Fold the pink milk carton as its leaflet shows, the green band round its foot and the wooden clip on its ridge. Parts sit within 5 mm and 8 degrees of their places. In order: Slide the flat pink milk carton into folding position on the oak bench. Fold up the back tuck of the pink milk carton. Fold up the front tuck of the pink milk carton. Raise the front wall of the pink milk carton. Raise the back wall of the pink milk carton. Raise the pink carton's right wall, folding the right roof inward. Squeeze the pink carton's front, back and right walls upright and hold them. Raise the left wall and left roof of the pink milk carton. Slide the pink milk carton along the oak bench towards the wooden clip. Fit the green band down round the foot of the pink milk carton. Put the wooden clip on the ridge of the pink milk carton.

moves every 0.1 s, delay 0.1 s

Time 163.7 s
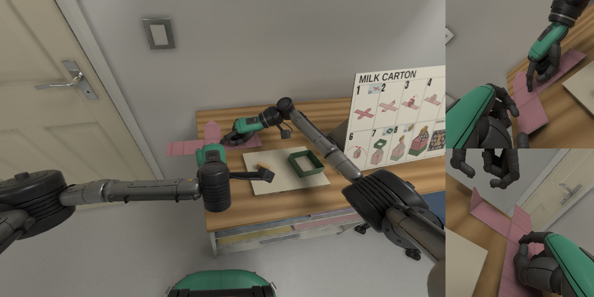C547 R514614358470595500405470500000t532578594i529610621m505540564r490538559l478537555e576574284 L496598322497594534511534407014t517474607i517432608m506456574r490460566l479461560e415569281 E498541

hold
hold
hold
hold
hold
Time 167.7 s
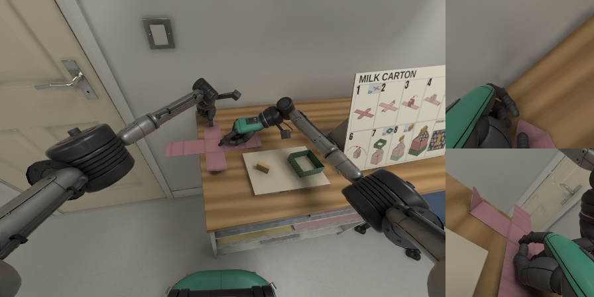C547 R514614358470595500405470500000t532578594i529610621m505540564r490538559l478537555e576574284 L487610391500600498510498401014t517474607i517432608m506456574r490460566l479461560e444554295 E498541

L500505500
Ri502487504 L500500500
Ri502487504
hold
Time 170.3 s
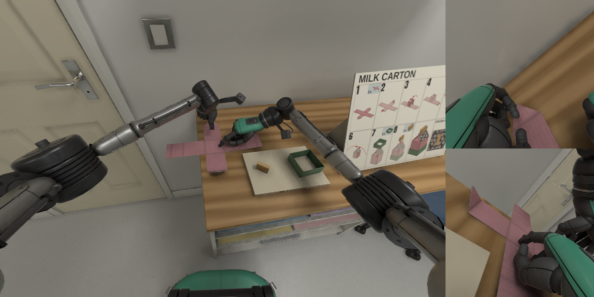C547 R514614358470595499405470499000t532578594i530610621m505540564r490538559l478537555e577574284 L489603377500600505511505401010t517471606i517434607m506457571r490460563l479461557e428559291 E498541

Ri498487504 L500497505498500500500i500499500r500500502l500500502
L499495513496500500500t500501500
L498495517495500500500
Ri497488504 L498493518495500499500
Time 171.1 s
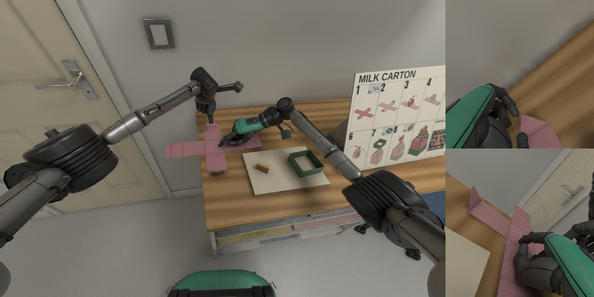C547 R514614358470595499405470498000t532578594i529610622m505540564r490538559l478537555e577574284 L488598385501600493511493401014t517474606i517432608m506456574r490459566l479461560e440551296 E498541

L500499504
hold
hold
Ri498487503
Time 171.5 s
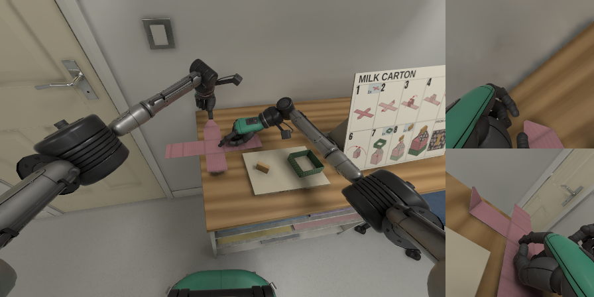C547 R514614358470595499405470498000t532578594i529610622m505540564r490538559l478537555e577574284 L488598387501599490511490401014t517474606i517432608m506456574r490459566l479461560e442550296 E498541

hold
L500502502
hold
Ri498487504 L500501501
hold
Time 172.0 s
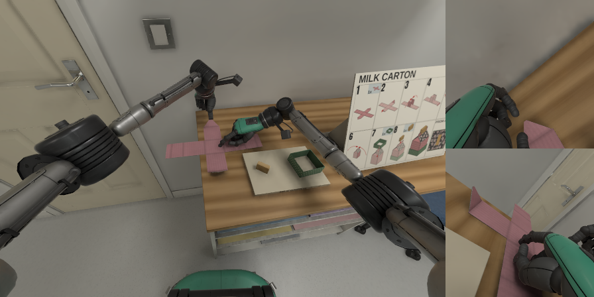C547 R514614358470595499405470498000t532578594i529610621m505540564r490538559l478537555e576574284 L488598387501599490511490401014t517474606i517432608m506456574r490459566l479461560e442550296 E498541

hold
L499505504502499500500
L498509506504499501500
L497512507505499501500
L497511507505499501500e497503499
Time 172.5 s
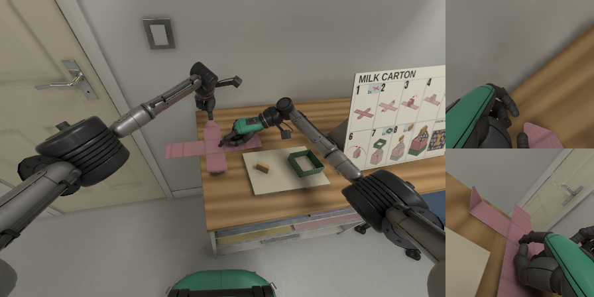C547 R514614358470595499405470498000t532578594i529610621m505540564r490538559l478537555e576574284 L487600388500600494512494401014t517474606i517432608m506456574r490459566l479461560e442552296 E498541

L498507505e498501499
L500503503502500500500e498500500
L500501501
hold
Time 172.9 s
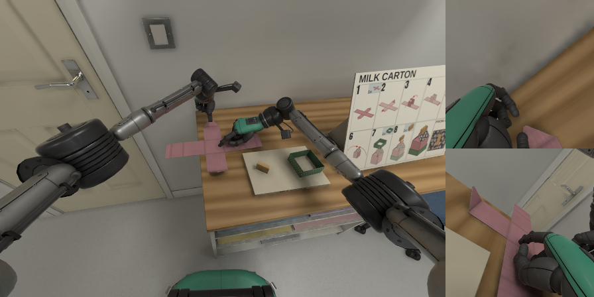C547 R514614358470595499405470498000t532578594i529610621m505540564r490538559l478537555e577574284 L487603390500600498512498401014t517474606i517432608m506456574r490459566l479461560e441552296 E498541

hold
Ri497487505 L500503499
L500506496
L500507494
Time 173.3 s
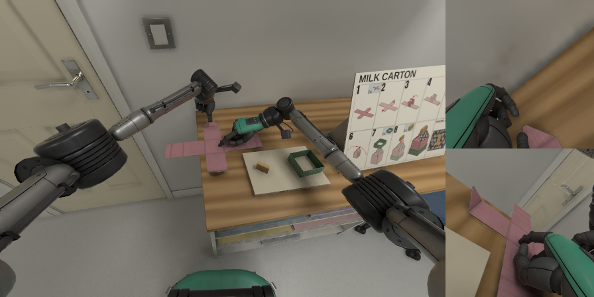C547 R514614358470595499405470498000t532578594i529610622m505540564r490538559l478537555e577574284 L487603389500600498512498401014t517474606i517432608m506456574r490459566l479461560e440553296 E498541

Ri498489504 L500506494
L500505494
R501508501i498488504 L501505494
L501504495
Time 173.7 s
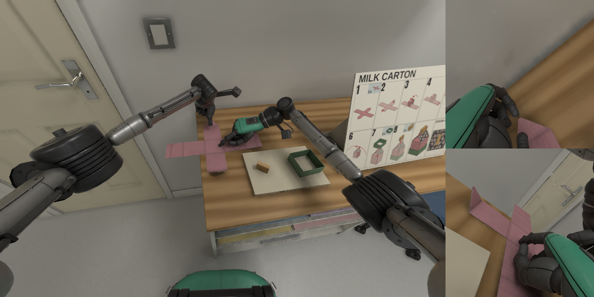C547 R514614358470595499405470498000t532578594i529611622m505540564r490538559l478537555e577574284 L487605386500600498512498401014t517474606i517432608m506456574r490459566l479461560e437555295 E498541

L501504497
L500504498
Ri497487503 L500503498i500504499
L500500495i500505499
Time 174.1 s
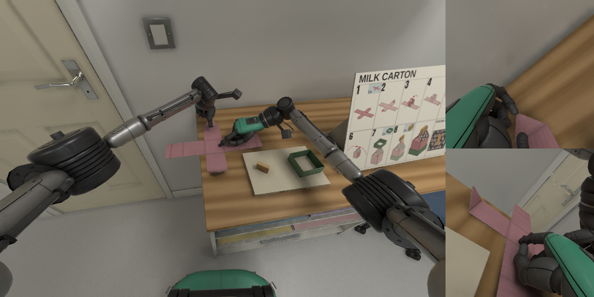C547 R514614358470595499405470498000t532578594i529611622m505540564r490538559l478537555e577573284 L487606385500600499512499401016t517474606i517428609m506456574r490459566l479461560e436555294 E498541

Ri497488503 L501497491i501506498
Ri497487503 L502496486501500500500i501508498
L502498482502500500500
Ri497487503 L503503479503500501500i501508499
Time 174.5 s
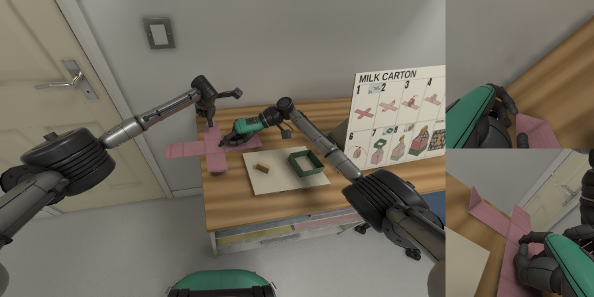C547 R514614358470595499405470498000t532578594i529610621m505540564r490538559l478537555e576574284 L487602382500600501513501401016t517474606i517430607m506456574r490459566l479461560e431556293 E498541

Ri497487503 L503506481503500501500i500504500
Ri497486504 L502502490
Ri497485504 L500500499i500501501
L499497509498500500500i500500501
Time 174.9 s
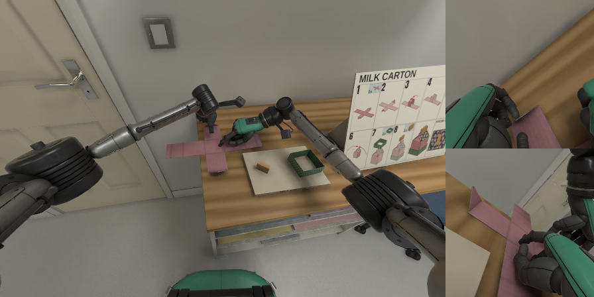C547 R514614358470595499405470498000t532578594i528609621m505540564r490538559l478537555e577574284 L488604375499600505513505401013t517474606i518435607m506456574r490459566l479461560e427558292 E498541

L498495516496500499500
L499492518495500499500i499499500
L498490518494500499500i499498500
L498489518492500499500i500498500
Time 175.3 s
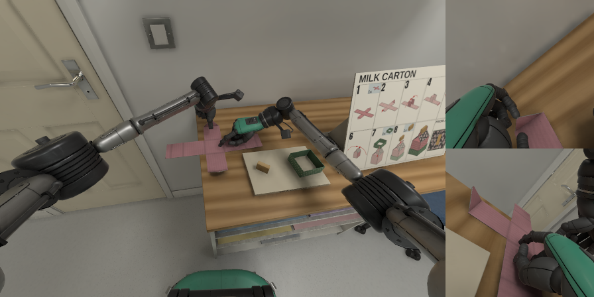C547 R514614358470595499405470498000t532578594i528609621m505540564r490538559l478537555e577574284 L488601381500600499513499401013t517474606i517435608m506456574r490459566l479461560e433555294 E498541

Ri498485505 L498491516491500499500i500498500
L499494510494500499500
Ri498486505 L500498504498500500500
Ri497487504
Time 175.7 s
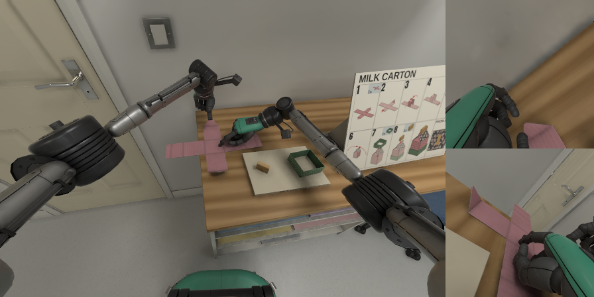C547 R514614358470595499405470498000t532578594i529609622m505540564r490538559l478537555e576574284 L487598386502599489512489401014t517474606i517432608m506456574r490459566l479461560e440550296 E498541

hold
L499502501
L500506501
L500510501
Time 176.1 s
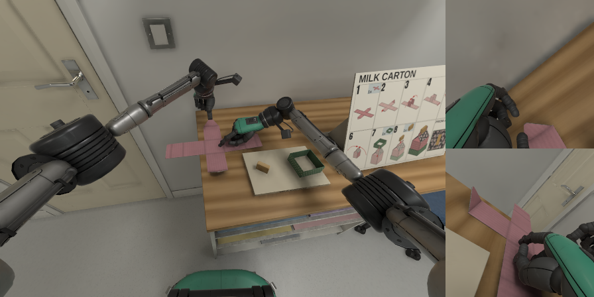C547 R514614358470595499405470498000t532578594i529609622m505540564r490538559l478537555e577574284 L487598386501599489512489401014t517474606i517432608m506456574r490459566l479461560e440550296 E498541

L500514501501499500500
L500517501
L500516500
L500512500t500498500i500503500
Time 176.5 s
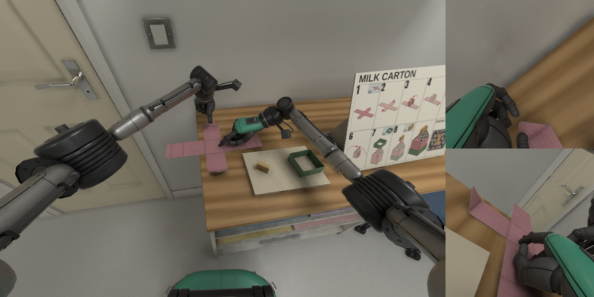C547 R514614358470595499405470498000t532578594i529609622m505540564r490538559l478537555e577574284 L487603386502600490513490401014t517474606i517432608m506456574r490459566l479461560e441553296 E498541

Ri498488503 L500507499t500495500i500505500
L500502499i500505500
Li501505500
L500500499i501505500
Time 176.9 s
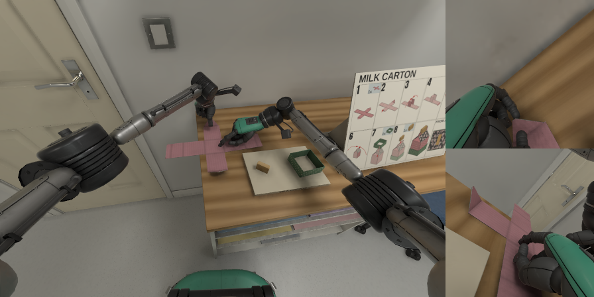C547 R514614358470595499405470498000t532578594i529610621m505540564r490538559l478537555e577574284 L487606385501600490513490401008t517469606i518437608m506456574r490459566l479461560e440554295 E498541

L500500499t501498500i501505500
L500500499t500498500i500505500e497497501
L500500499t500497500i500505500
L501500499t500497500i500505500
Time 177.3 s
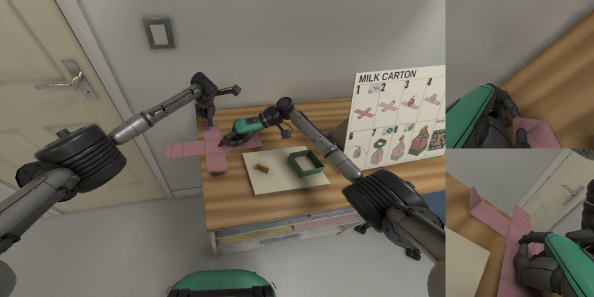C547 R514614358470595499405470498000t532578594i529610621m505540564r490538559l478537555e577574284 L487605384501600490513490401002t517467606i518443608m506456574r490459566l479461560e439553295 E498541

L501500498t500496500i501505499
L500500499
Ri497488504 Lt500497500
L500500500t500497500i500502500
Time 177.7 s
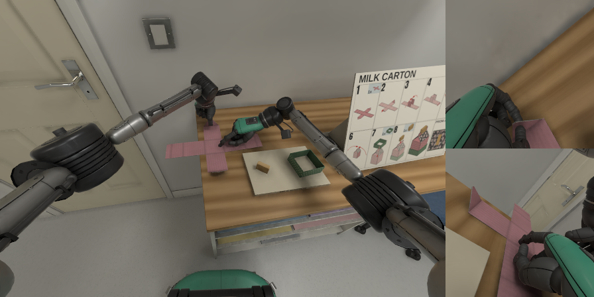C547 R514614358470595499405470498000t532578594i529610621m505540564r490538559l478537555e577574284 L487605383501600490513490401000t517463606i519448608m506456574r490459566l479461560e438554295 E498541

L500494499501500500500t500496500i499500500
L500487497504500499500t500498498i500503498r500500499l500500499
L501481494508500498500t501496496i502507495m500500497r500500497l501500498
Ri497487504 L501478491512500498500t501493495i502510494l501500497
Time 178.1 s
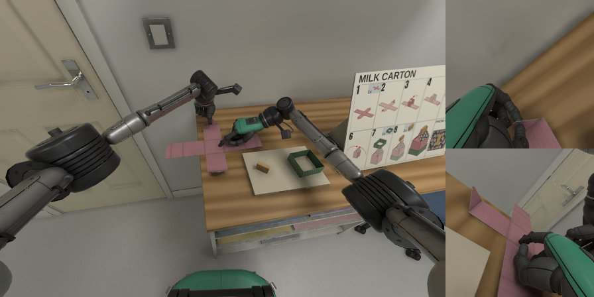C547 R514614358470595499405470498000t532578594i529610621m505540564r490538559l478537555e576574284 L487601382502600494513494401000t517461606i519448608m506456574r490459566l479461559e433554294 E498541

L502479488515500498500m500500497r500500497
L502483486516501497500t501492496m500500497r500500497l501500497
L502486484516502495500m500500497
L502487482516502494500m500500497r500500497l500500498
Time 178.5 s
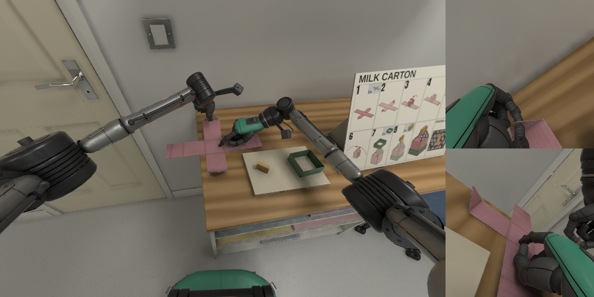C547 R514614358470595499405470498000t532578594i529610621m505540564r490538559l478537555e576574284 L488593378506598517513516402000t518461606i520449608m506456570r490460562l479461556e421557290 E498541

L503488478517502493500m500500497l500500498e472509484
L504490476517503493500m500500497r499500497l500500498
Ri498487504 L504493475517504493500
L504497476516504494500m500500497r500499498l500499499
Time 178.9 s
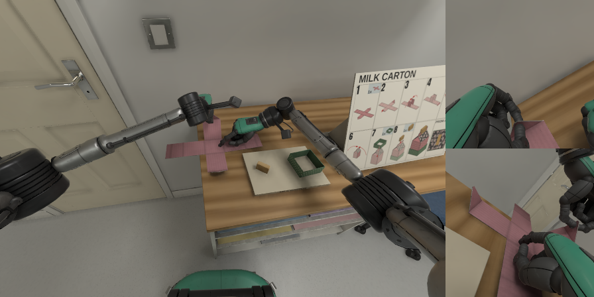C547 R514614358470595499405470498000t532578594i529610621m505540564r490538559l478537555e577574284 L489587369516590540512538408000t518461606i520449608m506456566r490460559l479461553e410562283 E498541

L503500477517503496500
L503503479517503498500
L503506480518503499500m500499499r499499499l500499499
L503508481518502500500e494514484
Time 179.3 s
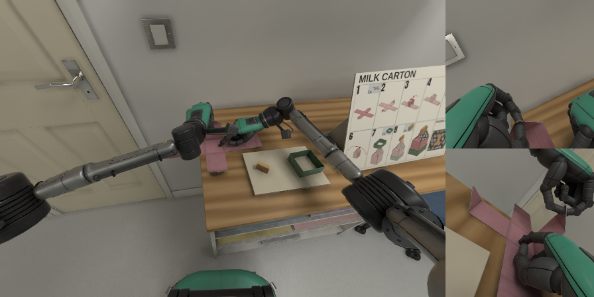C547 R514614358470595499405470498000t532578594i529610621m505540564r490538559l478537555e576574284 L491586360523577560511559420000t518461606i520449608m506456563r490459557l479460552e404568275 E498541

L503510481518502501500e496513486
Ri498487503 L503510482517502501500r500499499l500499499
L503508486513501501500
L502506492509501500500
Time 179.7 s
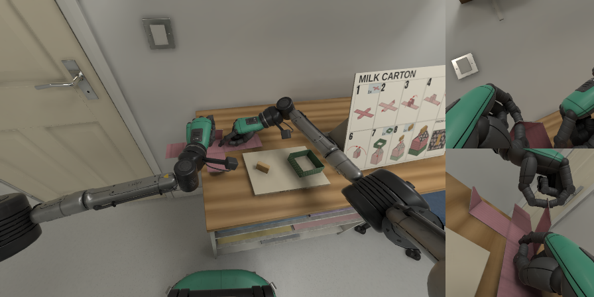C547 R514614358470595499405470498000t532578594i529610621m505540564r490538559l478537555e577574284 L492589352524560577508577437000t518461606i520449608m506455563r490458556l478459551e403574269 E498541

L502503497505501500500
Ri497486504 L501501499
L500498505497499500500
L499496511494499500500
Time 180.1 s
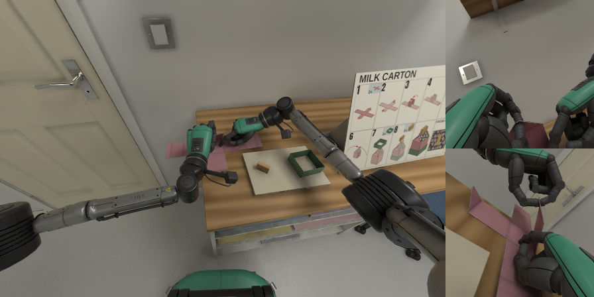C547 R514614358470595499405470498000t532578594i529609621m505540564r490538559l478537555e577574284 L492589351524555580508581442000t518461606i520449608m506455563r490458556l478458551e403574268 E498541

L498494520489499500500
L497493527485498500500
L496495532483498500500e506483519
L496499533483498501500e508482520
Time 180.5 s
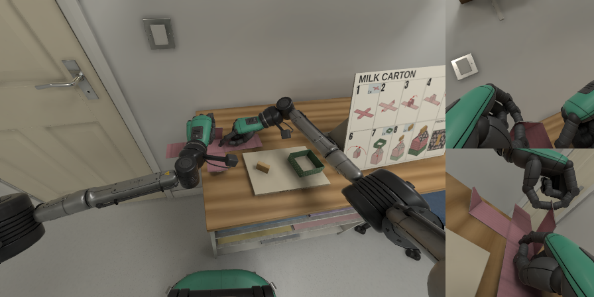C547 R514614358470595500405470498000t532578594i528609621m505540564r490538559l478537555e577574284 L491587359523567570510570430000t518461606i520449608m506455563r490458556l478458551e405570274 E498541

L496502530483498501500e510484518
L497504525483498501500e510487516
L498504517487498500500
L499503511491499500500t501494497i501507496
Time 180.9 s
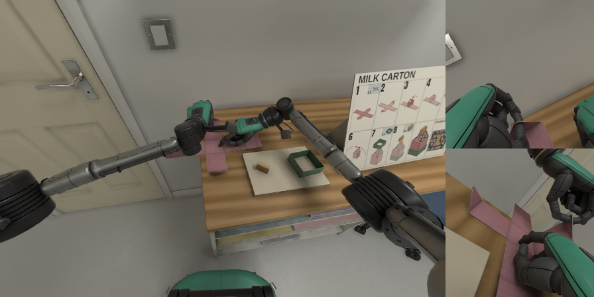C547 R514614358470595499405470498000t532578594i528609621m505540564r490538559l478537555e576574284 L490588370520582553511552415000t518461606i520449608m506455563r490458556l478458551e409564281 E498541

L499502506t500498499i500502499
Lt500501500i500499500
Ri498486505 Lt500502500
Lt500502500i500498500
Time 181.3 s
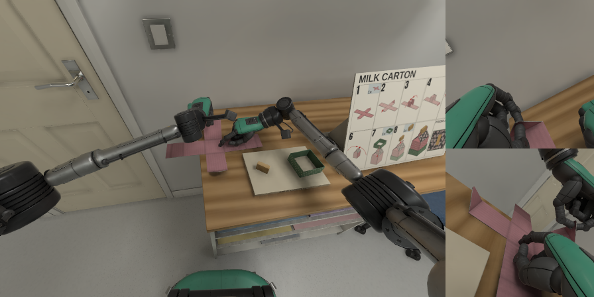C547 R514614358470595499405470498000t532578594i528609621m505540564r490538559l478537555e577574284 L490588371520585549512547413000t518462606i520448608m506455563r490458556l478458551e409564282 E498541

Ri498487504 Lt500503500i500497500
Lt500506502i499493500m500500502r500501501l500501501
Ri499488504 Lt499508499i498487500m500501506r500503503
Lt500508500i498488500m500502507r500502506l500501504
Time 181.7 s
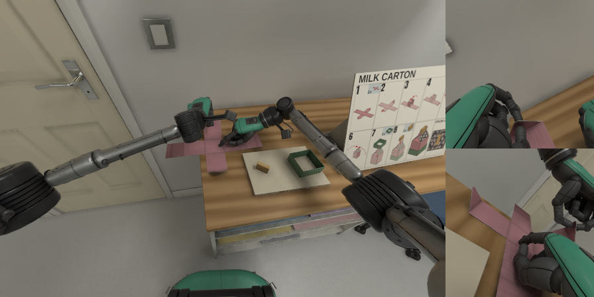C547 R514614358470595499405470498000t532578594i529609622m505540564r490538559l478537555e577574284 L490588371520585549512548413003t518467607i520442608m506455564r490458557l478459551e409564282 E498541

R501508500 Lt499505501m500501507
Ri498487504 Lt500502501m500500505l501501506
Lt500501500m500499504r500500502
Ri498487503 Li499500500r500500502l501501504
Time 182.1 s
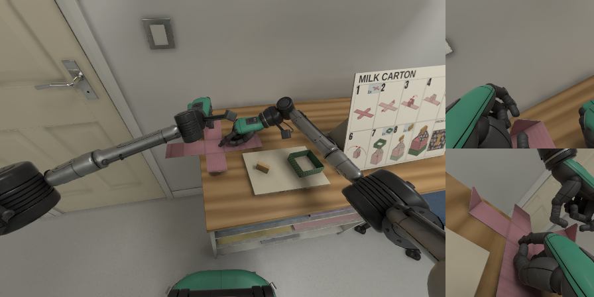C547 R514614358470595499405470499000t532578594i529610622m505540564r490538559l478537555e577574284 L489588371520585549512548413014t517473607i518432608m506457572r490460562l478460557e409564281 E498541

Lm500500501r500500502
Ri498488503 Lr500500502
Ri498489503 Lr500500502
L500499500
L498493496
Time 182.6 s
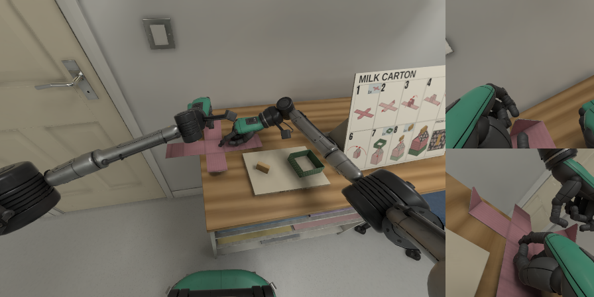C547 R514614358470595499405470499000t532578594i529609622m505540564r490538559l478537555e577574284 L489588371520585549512548413014t517474606i517432608m506456574r490460565l479461560e409564281 E498541

L496485491
L492480481499499501500
L488479471499498503500e482490493
L485486460499498504500e479492488
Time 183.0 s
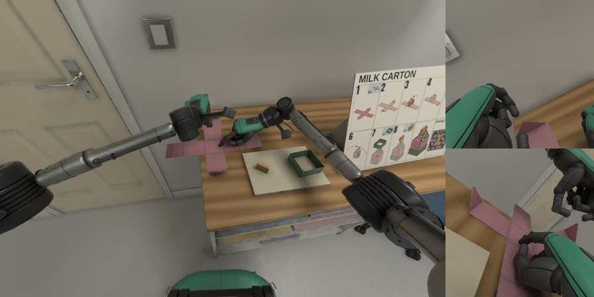C547 R514614358470595499405470499000t532578594i529610621m505540564r490538559l478537555e577574284 L487582365519585549512547413014t517474606i517432608m506456574r490460566l479461560e404561279 E498541

Ri499489503 L483495454499497505500e478496485
L483501452498497506500e481499484
L487503453498497507500e487500487
L500509457499497507500e500506496
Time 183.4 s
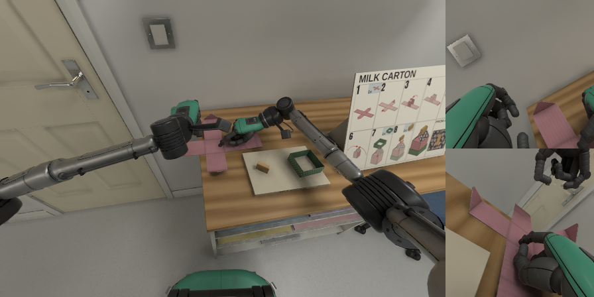C547 R514614358470595499405470499000t532578594i529609621m505540564r490538559l478537555e577573284 L480579346511587549512548413014t517474606i517432608m506457574r490460566l479461560e396560273 E498541

L514517460499497506500e515514505
L527522462498497506500e529521513
L533524465498497506500e538523515
Ri499490503 L531527469499497506500e539523512
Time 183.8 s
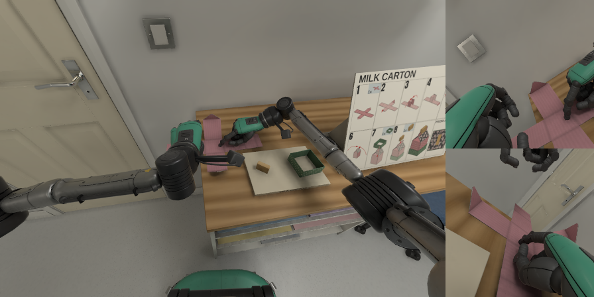C547 R514614358470595499405470499000t532578594i529610621m505540564r490538559l478537555e577574284 L486586329501588548512547413014t517474606i517432608m506457574r490460566l479461560e406567277 E498541

R501508500 L526528475499497505500e534520507
L516526485499498503500
Ri498489504 L508520495
L502512500
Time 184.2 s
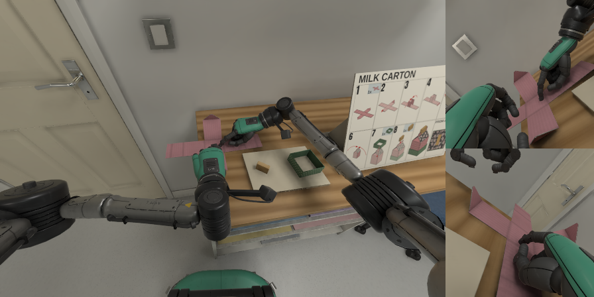C547 R514614358470595499405470499000t532578594i529610621m505540564r490538559l478537555e576574284 L495597320494588547512547413014t517474606i517432608m506457574r490460566l479461560e415574278 E498541

hold
L500501501
hold
L500502501
L500508504500501501500
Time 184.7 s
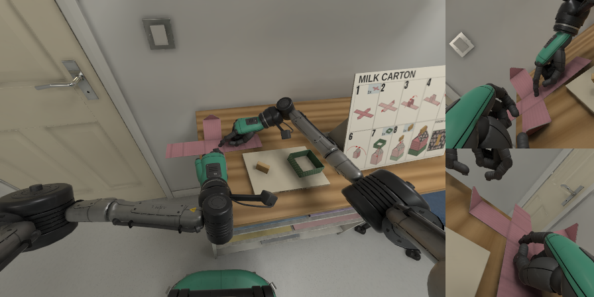C547 R514614358470595499405470499000t532578594i529610621m505540564r490538559l478537555e576574284 L495599320494588547512547413014t517474606i517432608m506457574r490460566l479461560e416574278 E498541

L500515507
L499518509499501501500
L499515508
L499509505
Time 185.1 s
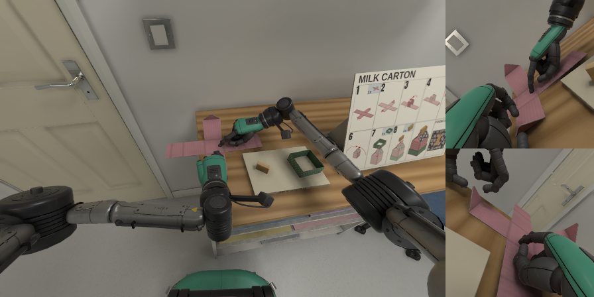C547 R514614358470595499405470499000t532578594i529610621m505540564r490538559l478537555e576574284 L495605323494588546510547412014t517474606i517432608m506457574r490460566l479461560e415575277 E498541

hold
hold
Lt500497500i500503500
Ri499488504 L500500502t500495500i501505500
Li501505500
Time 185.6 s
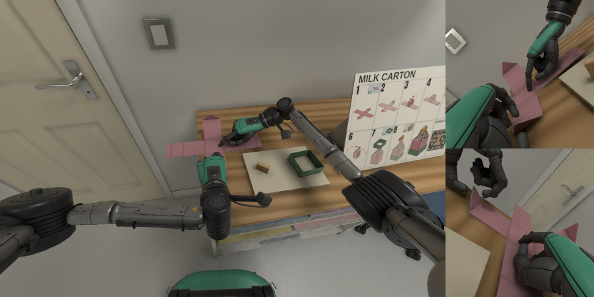C547 R514614358470595499405470499000t532578594i529610621m505540564r490538559l478537555e576574284 L495606323494588546510547412011t517471606i517435608m506457574r490460566l479461560e415575276 E498541

Li501505500
Ri499488503 Li500505500
Lt500498500i500505500
Lt500497500i500505500
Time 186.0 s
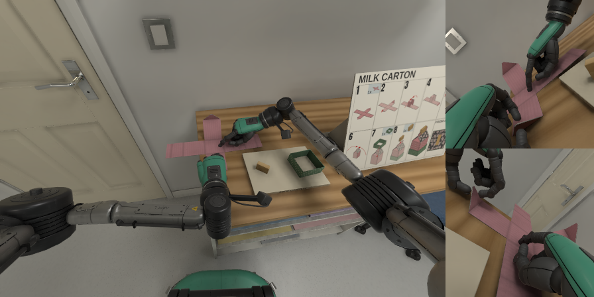C547 R514614358470595499405470499000t532578594i529610621m505540564r490538559l478537555e576574284 L495606323494588546510547412004t517468607i518441608m506457574r490460566l479461560e415575277 E498541

Lt500497500i501505500
Lt500497500i501505500
Lt500497500i501505500
Ri498489504 Lt500497500
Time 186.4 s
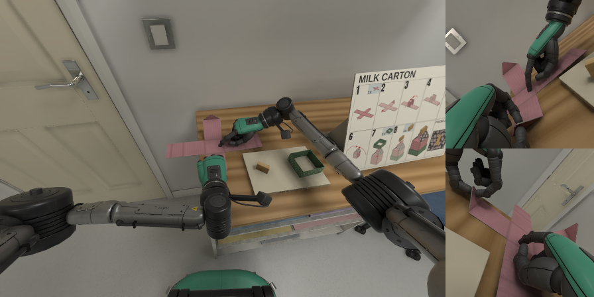C547 R514614358470595499405470499000t532578594i529610621m505540564r490538559l478537555e576574284 L495606323494588546510547412000t517464607i519447608m506457574r490460566l479461560e415575277 E498541

Lt500497500
Lt500501499i500501499
Lt501498498i501505497m500500499r500500499l500500499
Lt501494496i501508495m500500497r500500497l500500497
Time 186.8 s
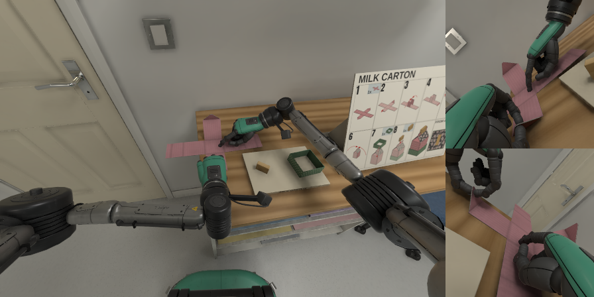C547 R514614358470595499405470499000t532578594i529610621m505540564r490538559l478537555e576574284 L495606323494588546510547412000t517464606i520449608m506457574r490460566l479461559e415575277 E498541

Lt501491495i501509494l501500497
Lm500500497r500500497
L500500500t501491496i502510494m500500497r500500497l501499497
Ri498488503 Lm500500497
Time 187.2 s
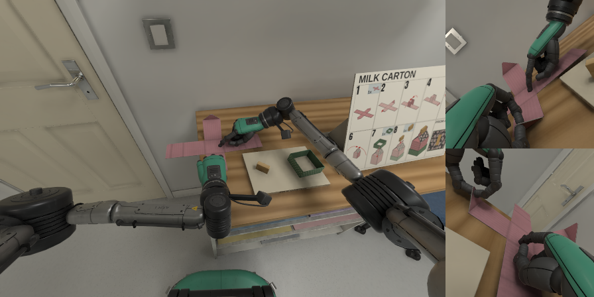C547 R514614358470595499405470498000t532578594i529610621m505540564r490538559l478537555e577574284 L495606324494588547510547412000t518462606i520449608m506456570r490460562l479461556e415575276 E498541

L500500500m500500497r500500497l500500498
Li502510493m500500497r500499497l500500498
L500500500
L500500500m500500497r500499498l500499498
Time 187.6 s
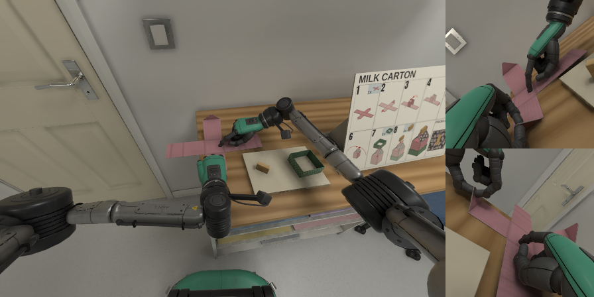C547 R514614358470595499405470498000t532578594i529610621m505540564r490538559l478537555e576574284 L495606324494588547510547412000t518462606i520449608m506456566r490459558l479460553e415575276 E498541

hold
Ri498488504 L500499500
Lt501493496m500499499r500499499l500499499
hold
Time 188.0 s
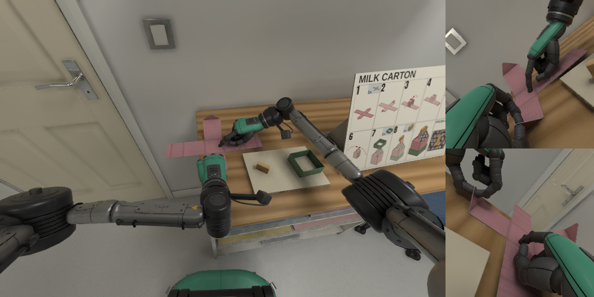C547 R514614358470595499405470498000t532578594i529610621m505540564r490538559l478537555e576574284 L495605324494588547510547412000t518462606i520449608m506456564r490459557l478459552e415575277 E498541

Ri498488504 L500499501497500499500e499496503
L500497503493500498500m500499499r499499499
L500493505487500497500
L499491505483501497500
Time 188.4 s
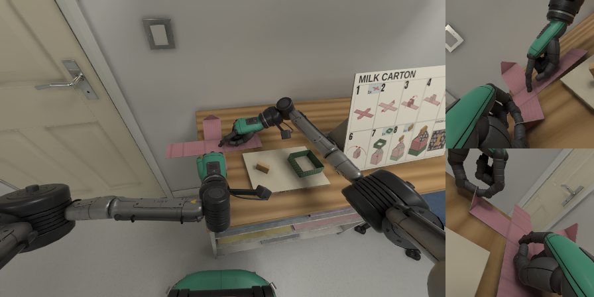C547 R514614358470595499405470499000t532578594i529610621m505540564r490538559l478537555e577574284 L495604325496592538511538408000t518462606i520449608m506455563r490458556l478459551e414574278 E498541

L499490506481501497500
L499490507481500496500
L499489508482500495500
L499488509482500494500e500492506
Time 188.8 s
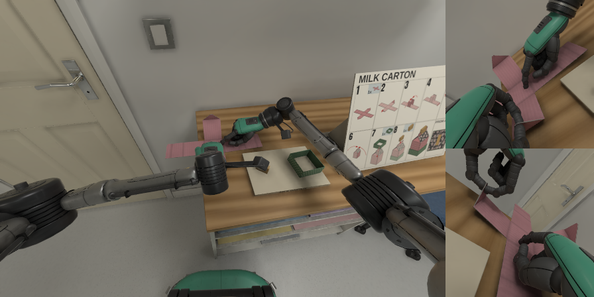C547 R514614358470595499405470498000t532578594i529610621m505540564r490538559l478537555e576574284 L495600326502599512512512401000t518462606i520449608m506455562r490458556l478459551e414572279 E498541

L499486511483500492500
L499484513484500490500
L498485515485499489500
L498486517486498488500
